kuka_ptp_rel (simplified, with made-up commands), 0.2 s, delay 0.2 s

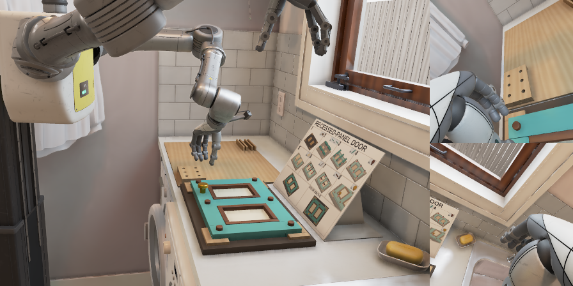R joints 79 74 -38 94 -104 95 -140, 626 -317 528, 0 0 -100, 99 -10 0, 104, tips 9 -10 133, 25 112 135, 7 113 135, -11 113 131. L joints 89 30 -97 109 105 -96 -145, 488 86 143, 0 0 -100, 51 -86 0, 35, tips 14 -25 134, 25 -77 135, 7 -76 135, -12 -77 132. Torso joints 916. Base. Camera 423 -1147 560, 7 96 -28, 100 -6 5

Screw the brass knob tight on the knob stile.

L: PTP_REL {A1 -0.38, A2 4.67, A3 1.03, A4 -1.00, A5 3.05, A6 0.21, A7 2.28}
L: GRIP(35.6)
